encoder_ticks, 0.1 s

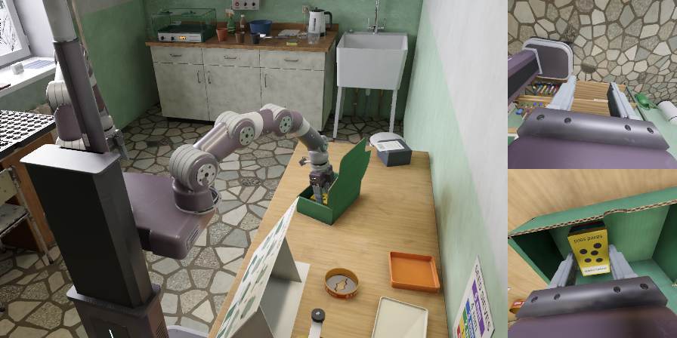R joints 28 70 16 49 -14 44 92, 515 -473 50, -5 -16 -99, 94 -34 1, 57. L joints 29 22 31 102 19 27 -138, 382 329 170, 5 -13 -99, 100 -3 5, 59. Torso joints 787. Base. Camera -728 -649 947, 80 29 -52, 32 -95 -5
2367,2848,2233,2601,1888,2545,3092,57,2377,2303,2402,3209,2259,2353,482,59,787,0,0,2048

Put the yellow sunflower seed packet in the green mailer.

2368,2849,2232,2600,1889,2547,3091,70,2377,2303,2402,3209,2259,2353,482,59,787,0,0,2048
